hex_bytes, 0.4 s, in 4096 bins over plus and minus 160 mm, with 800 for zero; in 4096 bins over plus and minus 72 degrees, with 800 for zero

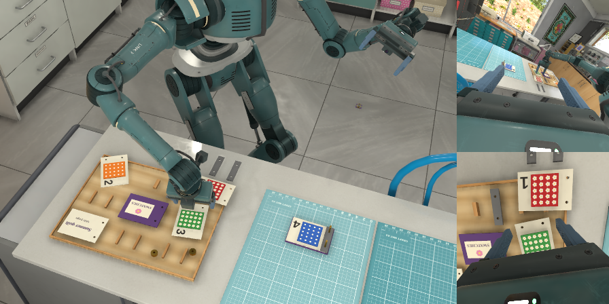R -88 1088 812, 5 94 33, 99 1 -16, 90. L 431 849 1136, -61 7 -79, -76 -32 56, 110. Base. Camera 1136, 0 74 67, 100 0 0

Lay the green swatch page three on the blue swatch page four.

7C37E78C780080080036F800800800800800800000800800800
